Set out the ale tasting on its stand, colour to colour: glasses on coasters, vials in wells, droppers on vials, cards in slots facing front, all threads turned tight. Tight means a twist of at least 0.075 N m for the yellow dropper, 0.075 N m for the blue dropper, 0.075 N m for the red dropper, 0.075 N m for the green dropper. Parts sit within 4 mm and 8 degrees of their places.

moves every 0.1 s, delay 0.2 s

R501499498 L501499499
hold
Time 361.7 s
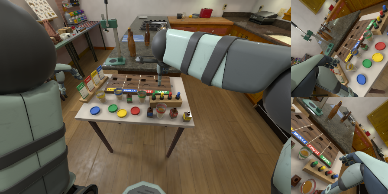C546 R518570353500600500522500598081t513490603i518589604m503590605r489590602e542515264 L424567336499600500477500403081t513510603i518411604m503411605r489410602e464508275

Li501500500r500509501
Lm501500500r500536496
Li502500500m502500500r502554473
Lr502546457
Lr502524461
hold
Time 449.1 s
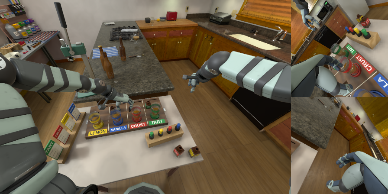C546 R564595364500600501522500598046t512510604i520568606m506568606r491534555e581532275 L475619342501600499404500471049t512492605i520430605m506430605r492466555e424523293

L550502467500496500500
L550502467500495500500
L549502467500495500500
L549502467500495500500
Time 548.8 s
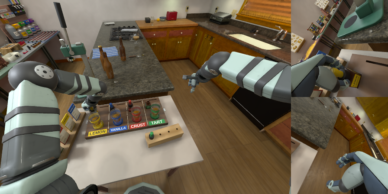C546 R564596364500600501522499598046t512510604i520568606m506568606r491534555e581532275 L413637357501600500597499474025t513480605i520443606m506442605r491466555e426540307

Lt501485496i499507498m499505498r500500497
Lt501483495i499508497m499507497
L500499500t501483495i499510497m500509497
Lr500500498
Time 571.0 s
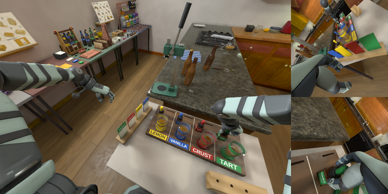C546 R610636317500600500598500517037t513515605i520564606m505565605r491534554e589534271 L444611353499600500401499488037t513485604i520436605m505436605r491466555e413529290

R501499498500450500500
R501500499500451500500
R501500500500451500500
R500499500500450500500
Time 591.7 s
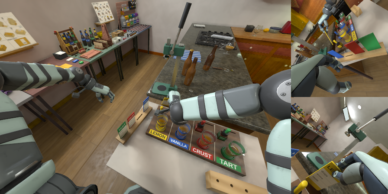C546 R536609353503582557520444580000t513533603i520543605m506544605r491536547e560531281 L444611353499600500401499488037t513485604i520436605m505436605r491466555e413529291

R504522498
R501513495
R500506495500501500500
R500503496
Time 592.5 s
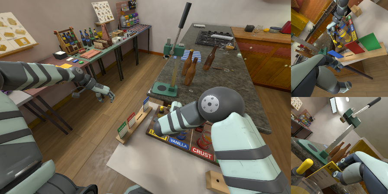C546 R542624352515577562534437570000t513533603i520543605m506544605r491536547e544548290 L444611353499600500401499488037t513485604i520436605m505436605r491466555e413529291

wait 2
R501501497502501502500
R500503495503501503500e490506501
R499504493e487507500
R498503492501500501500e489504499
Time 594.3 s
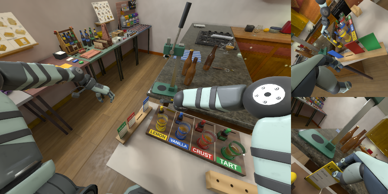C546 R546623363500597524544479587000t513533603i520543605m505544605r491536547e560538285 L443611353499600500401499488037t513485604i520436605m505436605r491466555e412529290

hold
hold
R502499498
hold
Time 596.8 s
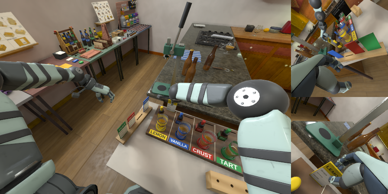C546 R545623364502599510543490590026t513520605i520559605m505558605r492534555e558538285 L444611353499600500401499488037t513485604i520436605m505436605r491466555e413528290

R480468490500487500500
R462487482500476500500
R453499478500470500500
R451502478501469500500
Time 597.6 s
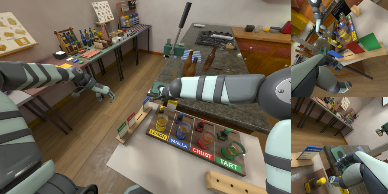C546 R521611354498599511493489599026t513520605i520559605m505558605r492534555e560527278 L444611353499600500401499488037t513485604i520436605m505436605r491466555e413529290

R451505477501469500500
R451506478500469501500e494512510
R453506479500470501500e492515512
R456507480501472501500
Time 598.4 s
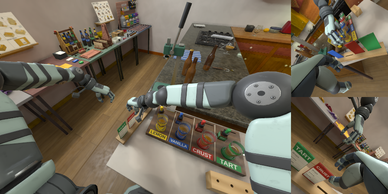C546 R481617338490599508420488559026t513520605i520559605m505558605r492534555e553535283 L444611353499600500401499488037t513485604i520436605m505436605r491466555e413529290

hold
hold
R500508498
R500517498t500503500i500498500m500498500
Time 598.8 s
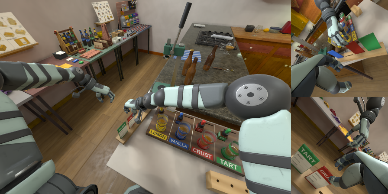C546 R479619337489599507418487556026t513520605i520559605m505558605r492534555e552535284 L444611353499600500401499488037t513485604i520436605m505436605r491466555e413528290

R500520499t500506500i500495500m500495500
R501517499
R501510499t500505500i500495500m500495500
Rt499505500i500495500m500495500
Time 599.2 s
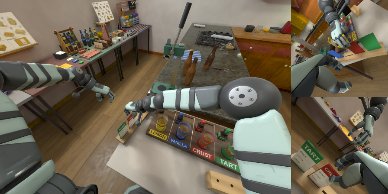C546 R479625337489599507418487556019t513524605i520556605m505556605r492534555e551540286 L444611353499600500401499488037t513485604i520436605m505436605r491466555e413529290

Rt499505500i500495500m500495500
Rt500505500i500495500m500495500
Rt500506500i500495500m500495500
Rt500506500i500495500m500495500
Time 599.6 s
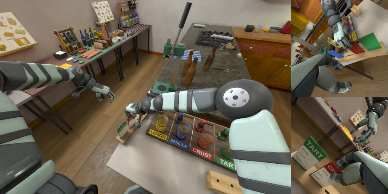C546 R479627337489599507418487556008t512529605i520550605m505550605r492534555e551540287 L444611353499600500401499488037t513485604i520436605m505436605r491466555e413529290

Rt500506500i500494500m500495500
Rt501508497i499496499m500496498
R501498498t503524489i497490495m500490494r500500498
R501489498t505536477i495484491m499484489
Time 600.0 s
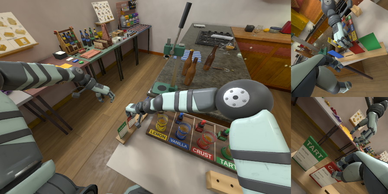C546 R479627337489599507418487556001t513532606i521546606m505546606r492534555e551540287 L444611353499600500401499488037t513485604i520436605m505436605r491466555e413529290

R501476499t506539473i495481489m498481487r500500497
R504460499500501500500t506538474i495480489m497480487
R507448498501502500500t506537475i494481490r500500498
R515444497501505502500i495480490r500500498
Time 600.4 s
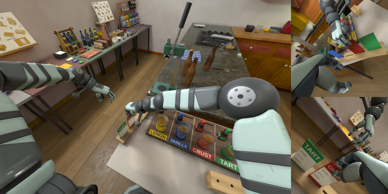C546 R479623337489599507418487556000t513535604i521545605m506546605r492534554e552537285 L444611353499600500401499488037t513485604i520436605m505436605r491466555e413529290

R525447496501508503500r500500498
R538456495502512504500e535477475
R547465494504515506500i496479489r500500498e541482473
R554478494505517506500
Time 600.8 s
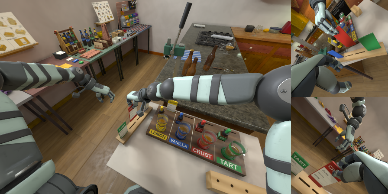C546 R485601337487599509423485562000t512536604i519546605m506546605r492534551e559525276 L444611353500600500401499488037t513485604i520436605m505436605r491466555e413529291

R558488493505518506500
R559497493505519506500r500501498
R559502493506519506500
R560505493507519505500
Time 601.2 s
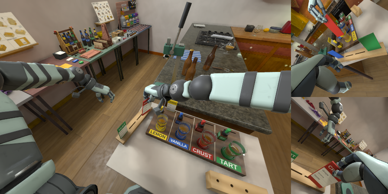C546 R509590335482596521444473578000t512536604i519546606m506546605r492534549e580518261 L444611353499600500401499488037t513485604i520436605m505436605r491466555e413529291

R560505492507519505500
R559505492507520504500r500501499
R559506492507520504500e533514479
R558506493507519503500e533518479
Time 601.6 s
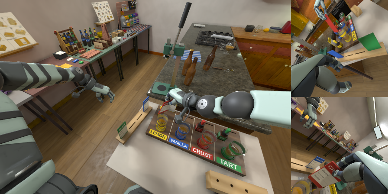C546 R531592333482593533467462586000t512536604i519546606m506546605r492535548e591520253 L444611353499600500401499488037t513485604i520436605m505436605r491466555e413529291

R559506493508519503500
R559506493508520502500
R557507493508520501500
R556510493508519500500t507537476i496480489m498479486r500501500
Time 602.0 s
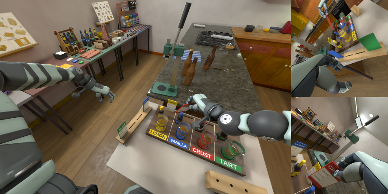C546 R558595330489587549497450587000t512536604i519546606m506546605r492536547e608529240 L444611353499600500401499488037t513485604i520436605m505436605r491466555e412529291

R555514493509518500500
R553521494508517500500
R548528495507516500500
R537534496505513499500e518557495
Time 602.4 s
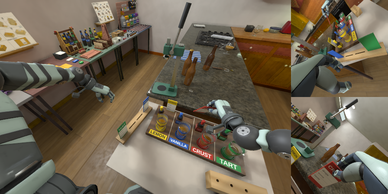C546 R582600328503580560520441578000t512535604i520545605m505546605r492536547e620545231 L444611353499600500401499488037t513485604i520436605m505436605r491466555e413529291

R526538496504509499500e510548509
R518536497503506499500e502531522
R509530498502503499500e498517528
R501522498e496511525
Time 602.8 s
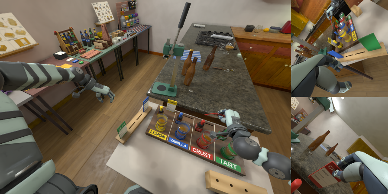C545 R597615327514576563533436570000t512535604i520545605m505546605r492536547e625564233 L443611353499600500401499488037t513485604i520436605m505436605r491466555e412529291

R498513497e497508516
R498506496e498505508
R498502496e499504504
Re499502503
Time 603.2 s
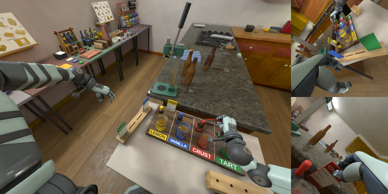C546 R598623326516576564534435569000t512535604i520545605m505546605r492536547e624568238 L443611353499600500401499488037t513485604i520436605m505436605r491466555e412529291

R499499498
hold
hold
hold
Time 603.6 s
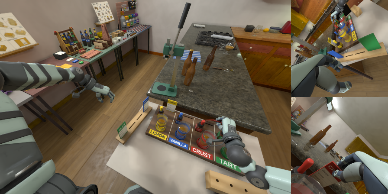C546 R598624325516575564534435568000t512535604i520545605m505546605r492536547e624569239 L443611353499600500401499488037t513485604i520436605m505436605r491466555e412529291

hold
hold
R498500498
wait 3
R497502496501501501500
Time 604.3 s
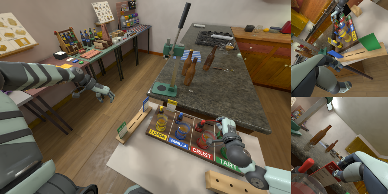C546 R597624325515575564534435568000t512535604i520545605m505546605r492536547e624569240 L443611353499600500401499488037t513485604i520436605m505436605r491466555e412529291

R496505493
R495506491
R496504493e500510501
R498502497498499501500e502500493 Le500502501
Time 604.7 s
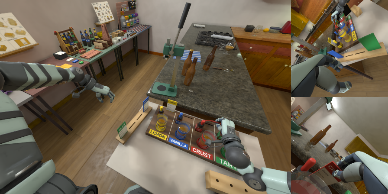C546 R597625324515575564535435568000t512535604i520545605m505546605r492536547e624571242 L443611353499600500401499488037t513485604i520436605m505436605r491466555e412529291

R500499501496499502500e502487488
R502495505494500504500
R502497507492500504500e500470486
R504495508492500504500e497466492
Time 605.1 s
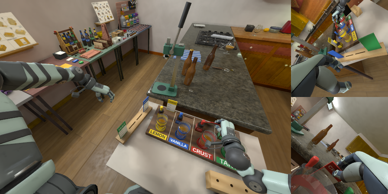C545 R596626323513578562535438570000t512535604i520545605m505546605r492536547e624568238 L443611353499600500401499488037t513485604i520436605m505436605r491466555e412529291

R505496507491500504500e494468499
R507496509489500505500e488463510
R509495512486500506500e482458520
R512495515483501507500e479462524
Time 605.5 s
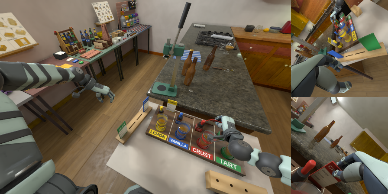C546 R597624327508585552539449577000t512535604i520545605m505546605r492536547e622554237 L443611353499600500401499488037t513485604i520436605m505436605r491466555e412529291

R513496517481502508500e481473523
R509499517481502505500
R501502517483501499500
R495504513487500496500
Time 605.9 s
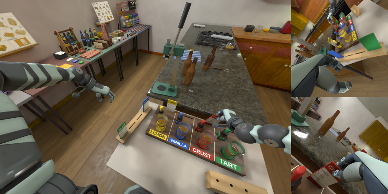C546 R602622334499595531543473586000t512535604i520545605m505546605r492536547e614542246 L444611353499600500401499488037t513485604i520436605m505436605r491466555e412529291

R495502507493500497500
hold
hold
Rt507536476
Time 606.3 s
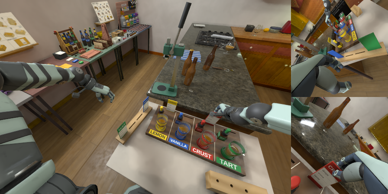C546 R601624338502599516543485589000t512535604i520545605m505546605r492536547e608538254 L444611353499600500401499488037t513485604i520436605m505436605r491466555e413529290

hold
hold
hold
R500500499
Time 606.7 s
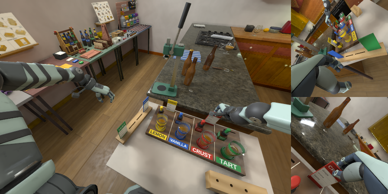C546 R601624338502599516543485589000t512535604i520545605m505546605r492536547e607538255 L443611353499600500401499488037t513485604i520436605m505436605r491466555e412529291

hold
hold
hold
R498502500498500499500
R497505501496500499500t505529484i497485492m499484490
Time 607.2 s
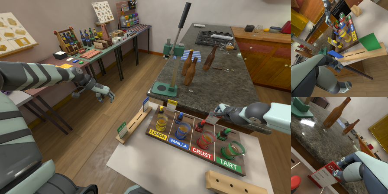C546 R601624338502599516543485589000t512535604i520545605m505546605r492536547e608538255 L443611353499600500401499488037t513485604i520436605m505436605r491466555e412529291

R498505502495500500500t501510496i499495498m500494497
R499504500496500501500t500499500i501500500m500501500
Ri501500500
Ri501501500
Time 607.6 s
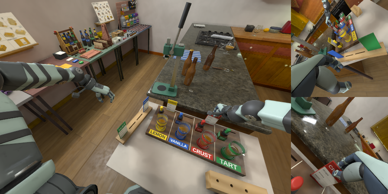C546 R600626339503599510543490590000t512534604i519547606m505546605r492536547e605538258 L444611353499600500401499488037t513485604i520436605m505436605r491466555e412529290

Rt500500499m500501500
Rt500498500i500503500m500503500
Rt500493499i500507499m500507499r500499502
Rt500489500i500509500m500510500r500498505
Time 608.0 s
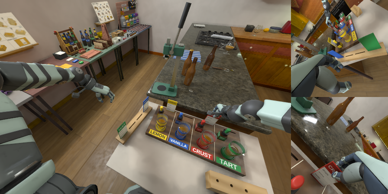C546 R600626339502600510543490590003t512532604i520548606m505548606r492536547e605538258 L443611353499600500401499488037t513485604i520436605m505436605r491466555e412529291

Rt500489500i500509500m500510500r500498505
Rm500505500r500498506
Rr500499504
Rr500500503
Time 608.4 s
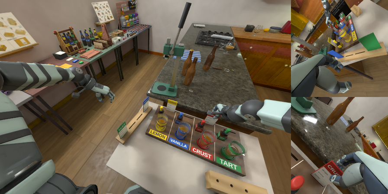C546 R600626339502600510543490590024t512521604i520558605m505559605r492534552e605538258 L443611353499600500401499488037t513485604i520436605m505436605r491466555e412529291

hold
Rr500500501
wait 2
R501489499
R500476499
